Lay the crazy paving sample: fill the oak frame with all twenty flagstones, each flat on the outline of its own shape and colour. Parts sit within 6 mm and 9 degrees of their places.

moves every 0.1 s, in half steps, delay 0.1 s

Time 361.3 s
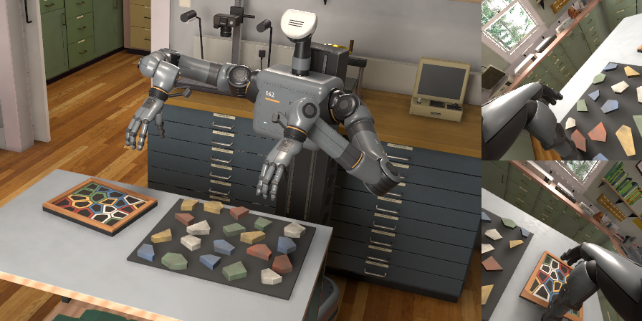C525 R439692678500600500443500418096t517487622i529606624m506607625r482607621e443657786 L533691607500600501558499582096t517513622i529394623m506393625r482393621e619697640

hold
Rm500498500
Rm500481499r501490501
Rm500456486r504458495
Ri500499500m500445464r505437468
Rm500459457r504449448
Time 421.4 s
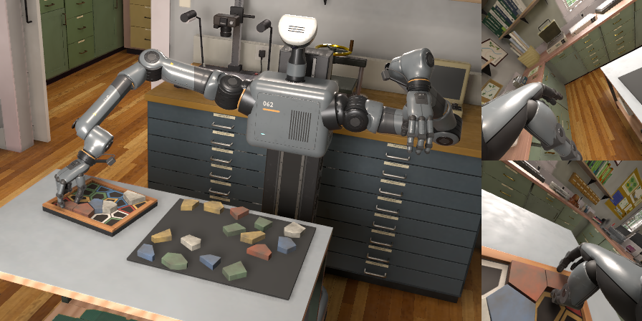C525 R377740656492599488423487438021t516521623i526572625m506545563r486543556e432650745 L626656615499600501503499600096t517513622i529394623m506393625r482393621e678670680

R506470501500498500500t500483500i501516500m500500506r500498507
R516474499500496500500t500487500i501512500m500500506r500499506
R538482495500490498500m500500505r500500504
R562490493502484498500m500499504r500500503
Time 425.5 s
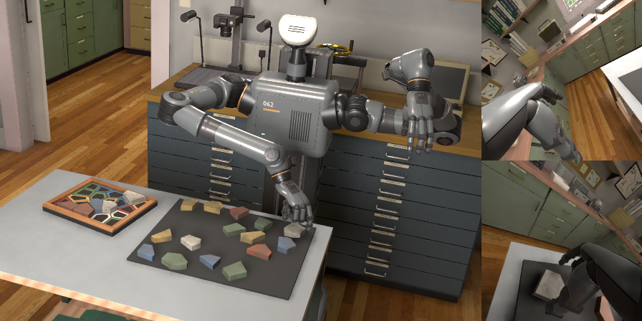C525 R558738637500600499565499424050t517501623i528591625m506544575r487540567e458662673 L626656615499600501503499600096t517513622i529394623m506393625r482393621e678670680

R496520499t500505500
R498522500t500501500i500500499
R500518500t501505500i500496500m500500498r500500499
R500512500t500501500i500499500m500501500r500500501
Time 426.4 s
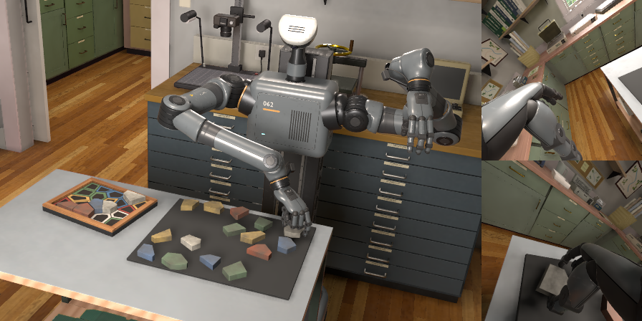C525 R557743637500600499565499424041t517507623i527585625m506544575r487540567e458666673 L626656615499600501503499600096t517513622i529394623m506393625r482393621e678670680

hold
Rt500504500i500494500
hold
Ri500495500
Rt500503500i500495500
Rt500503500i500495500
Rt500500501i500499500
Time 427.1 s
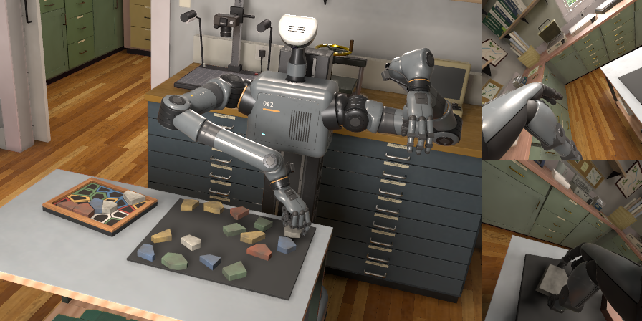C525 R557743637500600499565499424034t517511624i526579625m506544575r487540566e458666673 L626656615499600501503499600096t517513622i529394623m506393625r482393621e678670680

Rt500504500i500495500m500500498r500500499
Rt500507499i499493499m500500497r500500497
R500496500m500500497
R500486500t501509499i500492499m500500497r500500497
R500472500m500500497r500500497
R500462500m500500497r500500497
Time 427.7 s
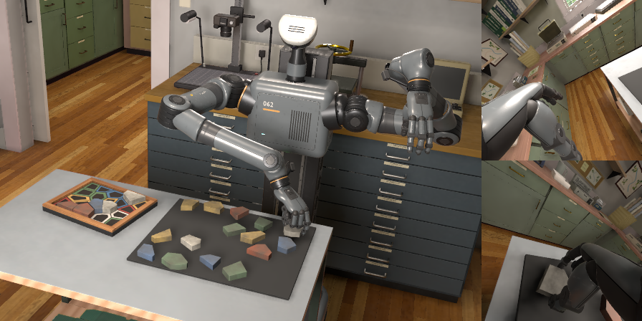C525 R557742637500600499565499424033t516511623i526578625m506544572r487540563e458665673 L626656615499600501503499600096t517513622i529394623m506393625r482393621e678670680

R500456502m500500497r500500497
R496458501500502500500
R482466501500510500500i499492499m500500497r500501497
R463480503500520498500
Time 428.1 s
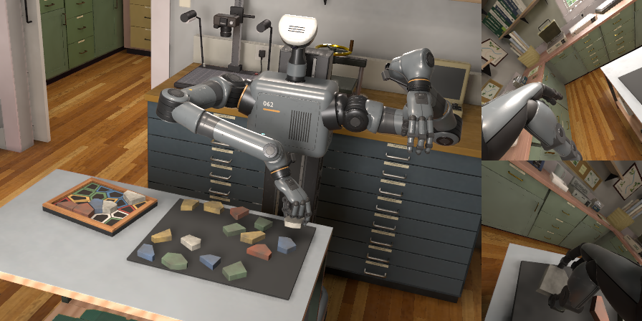C525 R557734637500600498564499423033t516511623i526578625m506544568r487540560e456660674 L626656615499600501503499600096t517513622i529394623m506393625r482393621e678670680

R440490503498532498500m500500497
R420496503496542497500r500501499
R406500505496550497500
R399500506496554499500m500501499r500501499
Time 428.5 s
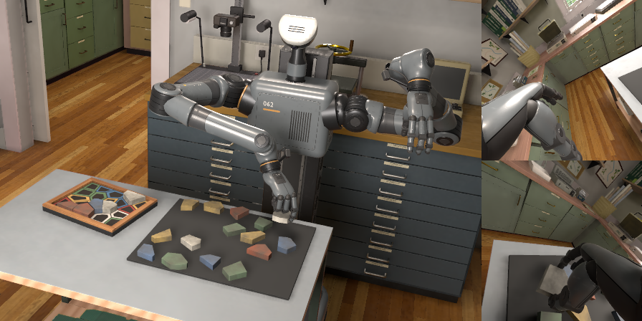C525 R547731638501600497549497413033t516511623i526578625m506544565r487541558e449658682 L626656615499600501503499600096t517513622i529394623m506393625r482393621e678670680

R397500505496556499500
R398500503496556499500
R397500505496556501500
R397500505496556501500
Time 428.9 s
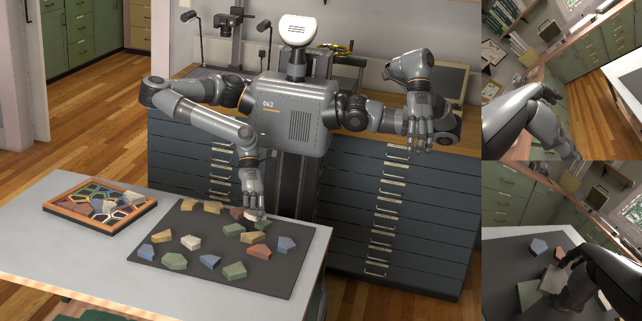C525 R525731639502600493511493401033t516511623i526578625m506545564r486542557e439657695 L626656615499600501503499600096t517513622i529394623m506393625r482393621e678670680

R397500505496556501500
R398500503496556501500
R398500503497558504500
R398500503497558504500
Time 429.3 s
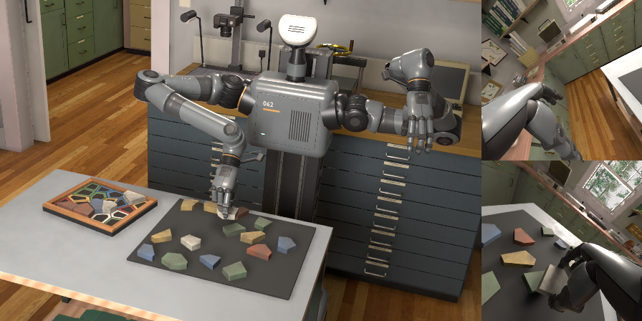C525 R500731640498599489464489407033t516511623i526578625m506545564r486542556e434656707 L626656615499600501503499600096t517513622i529394623m506393625r482393621e678670680

R400500504497556504500
R398500503497556504500
R398500503497556506500e497494516
R398500503497556506500
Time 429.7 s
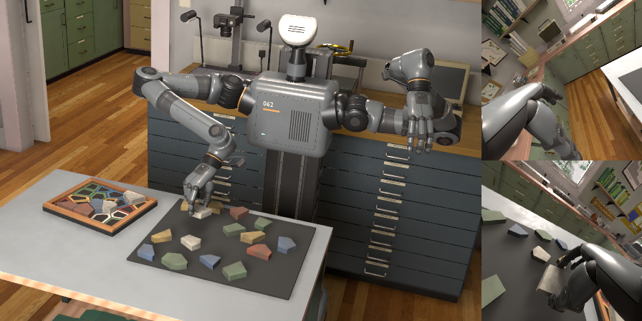C525 R478731641492599489429486431033t516511623i526578625m506545564r486542556e432656714 L626656615499600501503499600096t517513622i529394623m506393625r482393621e678670680

R400500504497556506500
R398500503497556506500
R398498501497556506500
R400498502499556506500
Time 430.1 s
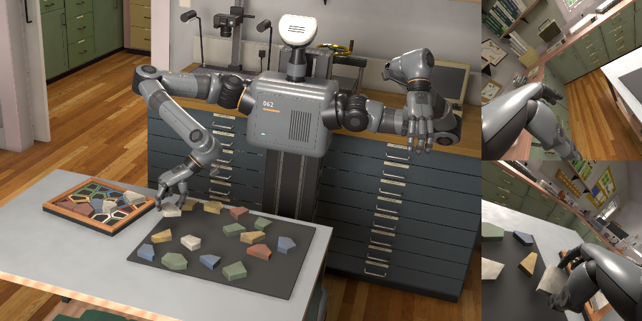C525 R455731642484598492407482467033t516511623i526578625m506545564r486542556e431655717 L626656615499600501503499600096t517513622i529394623m506393625r482393621e678670680

R400500504499556506500
R400500502499554506500
R400500502499554506500t502509500
R402500502501554504500
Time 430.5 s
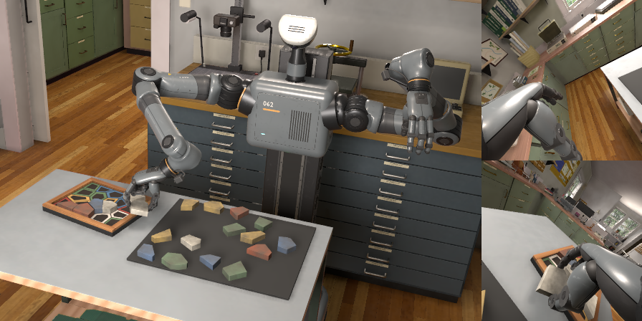C525 R432731643478598499403478508033t516511623i526578625m506545564r486542556e431657716 L626656615499600501503499600096t517513622i529394623m506393625r482393621e678670680

R410500502501548504500
R424500502501540504500
R443502502499530504500
R463506501499522504500
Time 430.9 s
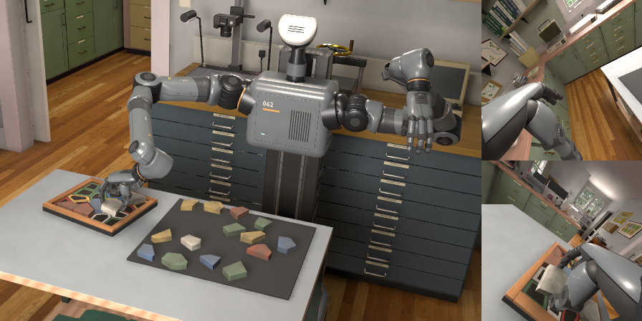C525 R413731643477597508413476542033t517512624i526578625m506545564r486542556e432660711 L626656615499600501503499600096t517513622i529394623m506393625r482393621e678670680

R482508501500512502500
R492508500
R498506500500500502500
hold
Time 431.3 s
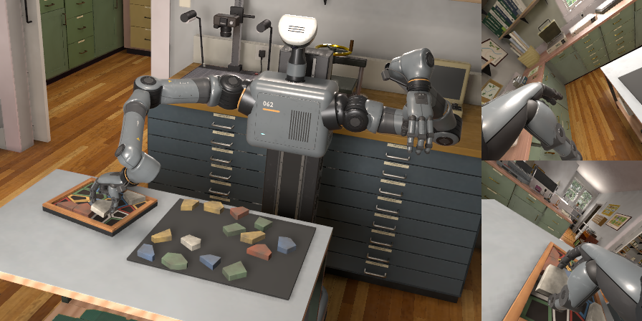C525 R407733643477597510418475552033t517512624i526578625m506545564r486542556e432662709 L626656615499600501503499600096t517513622i529394623m506393625r482393621e678670680

hold
R500500500500500500500
hold
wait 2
R500500502502500498500
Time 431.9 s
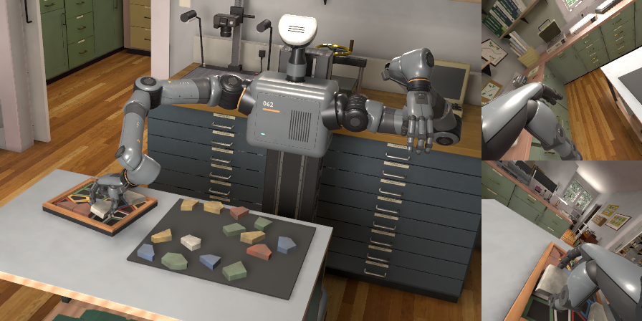C525 R407734643476597510418474552033t517512624i526578625m506545564r486542556e433663708 L626656615499600501503499600096t517513622i529394623m506393625r482393621e678670680

R498500502503502496500
R498504502
R500508500
R502508500
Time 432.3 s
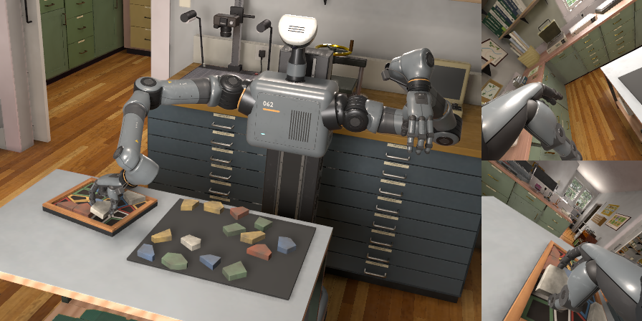C525 R407735644478597512418475552033t517512624i526578625m506545564r486542556e433663708 L626656615499600501503499600096t517513622i529394623m506393625r482393621e678670680

R502508500
R500508500
R500508502
R500508502
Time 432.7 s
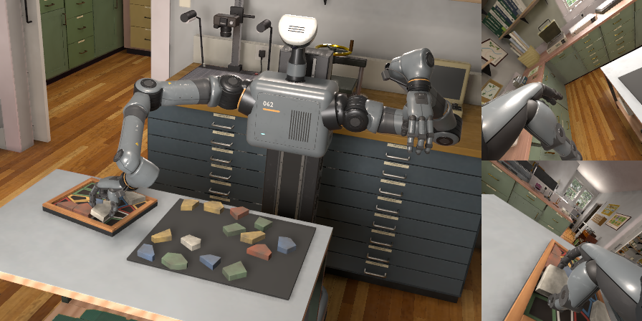C525 R407737644478597512418475552033t517512624i526578625m506545564r486542556e433664708 L626656615499600501503499600096t517513622i529394623m506393625r482393621e678670680

R499508504
R495508503
R493508503
R496506501
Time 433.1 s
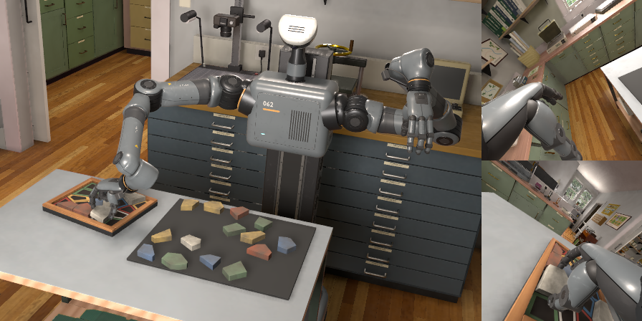C525 R406739644478597512418475552033t517512624i526578625m506545564r486542556e433665708 L626656615499600501503499600096t517513622i529394623m506393625r482393621e678670680

R498502500
hold
hold
Rt501506500i499494500
Rt501502500i500498500
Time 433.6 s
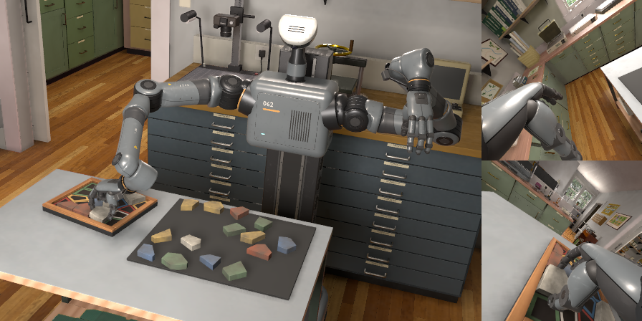C525 R406740644478597512418475552033t517512624i526578625m506545564r486542556e433665708 L626656615499600501503499600096t517513622i529394623m506393625r482393621e678670680

Rt500499500i500501500
R500498500t500499500
R500494500t500498500i500501500
R500488500t500497500i500504500m500500501r500500501
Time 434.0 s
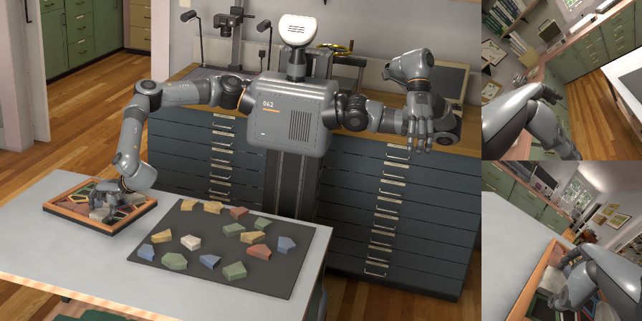C525 R406739644478597512418475552035t517510624i526579625m506545564r486542556e433665708 L626656615499600501503499600096t517513622i529394623m506393625r482393621e678670680

R500482500t500492500i501509500m500499505r500499505
R502476500t500490500i501512500m500500506r500497506
R506474501500498500500t500493500m500500506r500498507
R516478499500494500500m500500506r500499505
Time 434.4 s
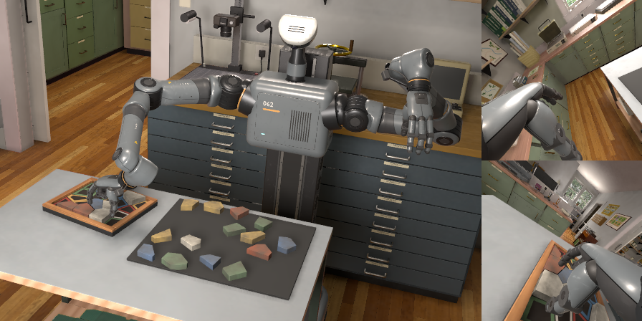C525 R406736644478597512418475552046t517503624i527588625m506544568r487541561e433664708 L626656615499600501503499600096t517513622i529394623m506393625r482393621e678670680

R539486497500488498500r500500504
R562492497499484496500m500499503
R588496496497476493500
R609500494497470493500m500500501
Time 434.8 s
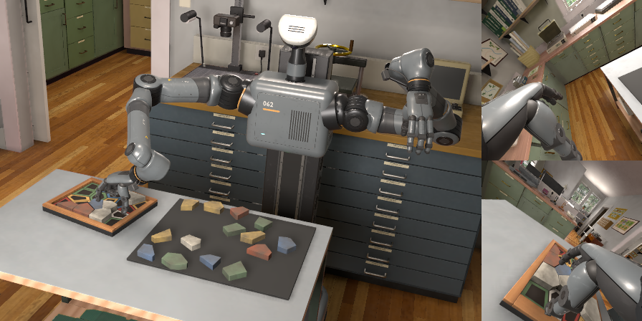C525 R414732644478597509414476545052t517500624i528592625m506544574r487540566e432661710 L626656615499600501503499600096t517513622i529394623m506393625r482393621e678670680

R620500492500466492500e504492489
R623500493500466492500e508492479
R625500493500466490500e509500475
R625500493500464490500
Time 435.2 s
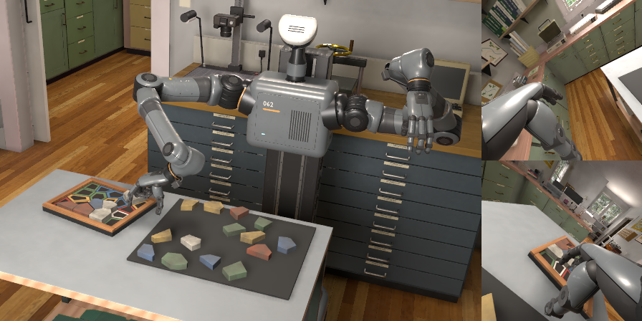C525 R443732642482598502404482520052t517500624i528592625m506544575r487540567e433660708 L626656615499600501503499600096t517513622i529394623m506393625r482393621e678670680

R624500491500464490500
R626500491502464490500e524500448
R626500491502466490500e534490437
R626500491502466490500e538480436
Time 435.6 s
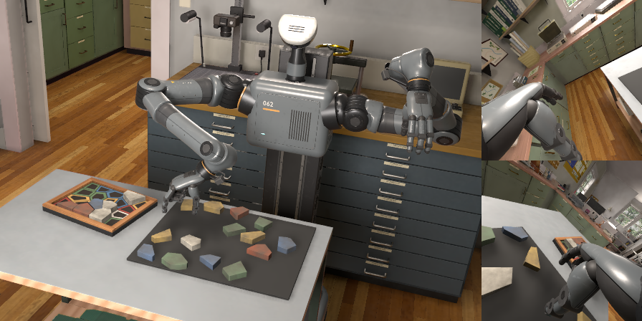C525 R470732640489599499401489492052t517500624i528592625m506544575r487540567e436661699 L626655615499600501503499600096t517513622i529394623m506393625r482393621e678670680

R620500492501466492500e545484435
R615498493501466492500e553478437
R601502494503472493500e551486444
R582506495503478493500
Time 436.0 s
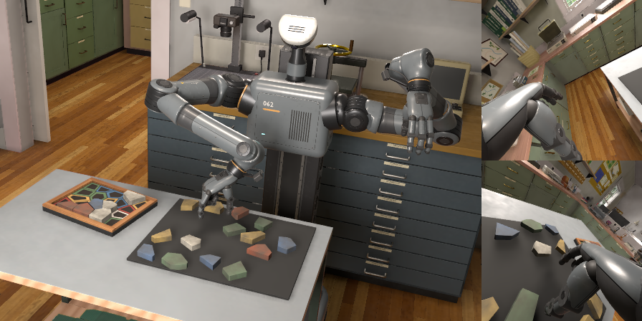C525 R496733638495600498406494468052t517500624i528592625m506544575r487540567e446657685 L626656615499600501503499600096t517513622i529394623m506393625r482393621e678670680

R560512495503484494500
R537516499501488496500
R516518499
R506518501
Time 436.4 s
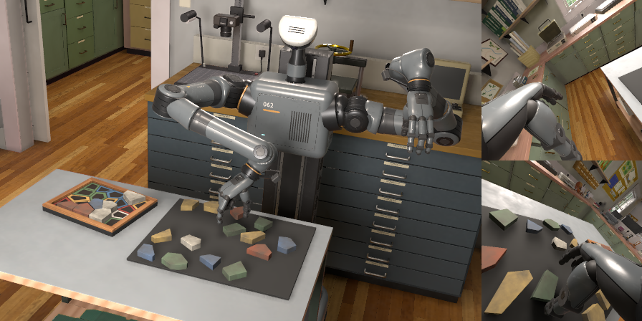C525 R508735637498600499410498457052t517500624i528592625m506544575r487540567e453658677 L626656615499600501503499600096t517513622i529394623m506393625r482393621e678670680

R500512500
R498506500
hold
hold
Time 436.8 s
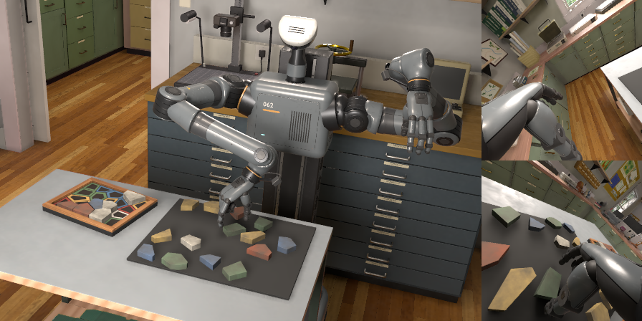C525 R508737637498600499410498457052t517500624i528592625m506544575r487540567e454660677 L626656615499600501503499600096t517513622i529394623m506393625r482393621e678670680

hold
R498506500t500504500i500496500
R498512500
R498520502t500504500i500496500
R498522502500498500500t499500500i500499500
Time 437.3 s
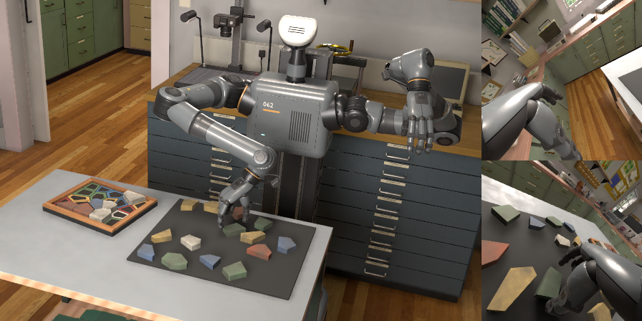C525 R508739637498600499410498457047t517503624i527589625m506544575r487540567e454660676 L626656615499600501503499600096t517513622i529394623m506393625r482393621e678670680

R500518500t500504500i500496500m500500499r500500499
R500512500t500501500i500498500m500500501r500501500
R500506500t500501500m500499500
Rt500506500i499494500m500500498r500500499
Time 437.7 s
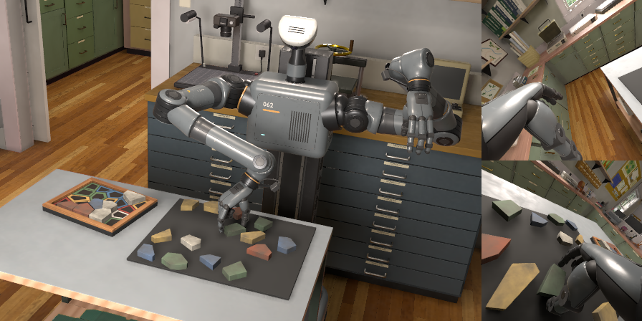C525 R508743637498600499410498456043t517506624i527586625m506544574r487540566e454662676 L626656615499600501503499600096t517513622i529394623m506393625r482393621e678670680

Rt500499500i500499500m500500499r500500501
Rt500504500i500496500r500500499
Rt500500499m500500502r500500501
Rt500502500i499495500m500500501
Rt500503500i500495500
Rt500505500i500495500
Rt500499500i500499500
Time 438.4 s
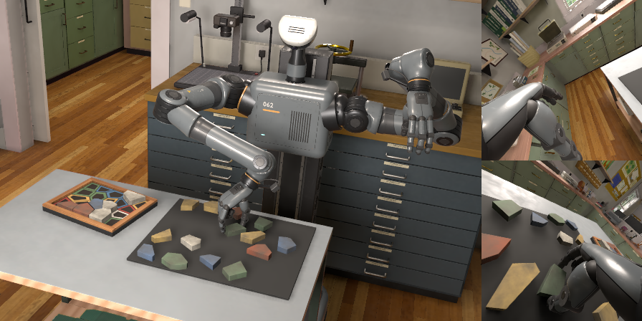C525 R508743637498600499410498456037t517509623i527580625m506544575r487540567e454662676 L626656615499600501503499600096t517513622i529394623m506393625r482393621e678670680

Rt501504500i500496499m500500499r500500499
Rt501507500i500492499m500500497r500500497
Rt501508500
R500498500t500509500i499492499m500500497r500500497
R500492500m500500497r500500497
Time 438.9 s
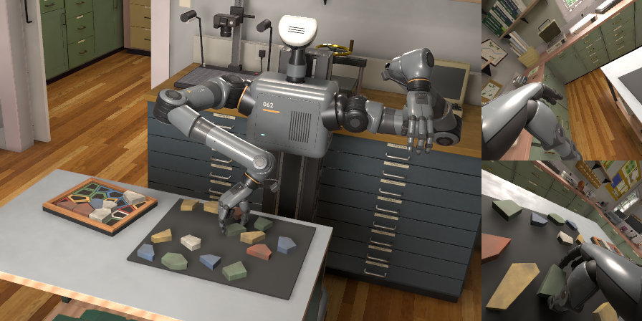C525 R508743637498600499410498456035t517510624i526578625m506544572r487540564e454662676 L626656615499600501503499600096t517513622i529394623m506393625r482393621e678670680

R500482500m500500497r500500497
R500470500m500500497r500500497
R500462500
R496462501t502508500m500500497r500501497
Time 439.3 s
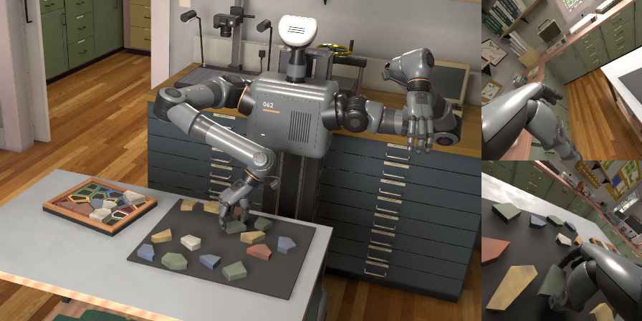C525 R508739637498600499410498456034t516510624i526578625m506544569r487540561e454660677 L626656615499600501503499600096t517513622i529394623m506393625r482393621e678670680

R487466502500498500500
R467476500500494502500m500500497r500501498
R447488500500490502500
R422496502498486500500m500501498r500501499
